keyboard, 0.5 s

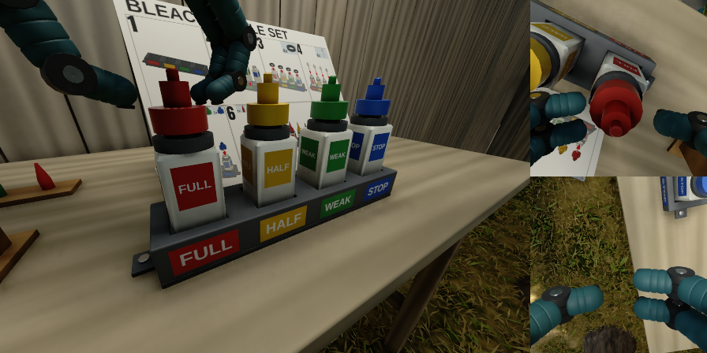R 260 -107 170, -1 100 1, -34 -1 94, 20, tips 0 -19 129, 12 18 131, -12 18 131. L -67 11 150, 0 100 -1, -62 -1 -79, 46, tips 0 33 129, 12 -30 130, -12 -30 131. Base. Head 0 25. Camera 147, 0 42 91, 100 0 0

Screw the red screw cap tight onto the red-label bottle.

L> d2 r3 s1 q5 x2 index 0 1 0
